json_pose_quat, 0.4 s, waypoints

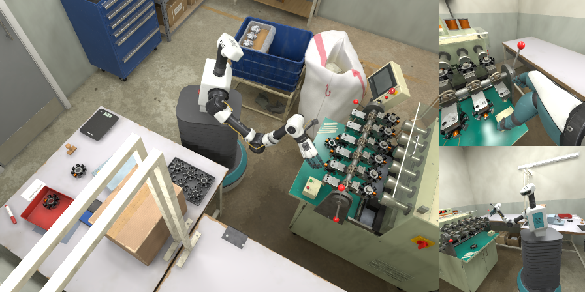R 625 -414 1058, 58 13 -81, 31 -95 7, 96, tips 15 -11 123, 21 105 124, 4 105 125, -12 106 122, -28 104 103. Base. Camera 217 -1288 2469, -7 52 -85, 99 13 0
{"arm": {"position": [0.625, -0.414, 1.058], "rotation": [0.016, -0.937, -0.159, -0.310], "gripper": 0.096, "thumb": [0.015, -0.011, 0.123], "index": [0.021, 0.105, 0.124], "middle": [0.004, 0.105, 0.125], "ring": [-0.012, 0.106, 0.122], "little": [-0.028, 0.104, 0.103]}, "base": [0.000, 0.000, 0.000]}

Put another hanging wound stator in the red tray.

{"arm": {"position": [0.627, -0.366, 0.914], "rotation": [0.013, -0.939, -0.148, -0.310]}}
